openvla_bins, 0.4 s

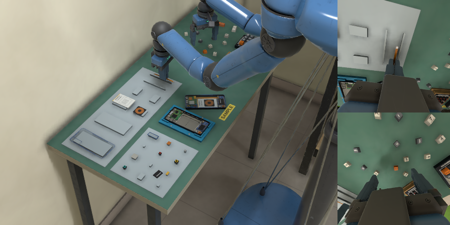R 152 -319 1959, 0 71 70, 92 -28 28, 94. L -19 -149 1825, 3 67 74, 54 -64 55, 5. Base. Camera 2128, 0 -71 -71

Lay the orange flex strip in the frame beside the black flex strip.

128 128 128 128 128 128 255 159 170 82 136 132 124 16 128 128 128
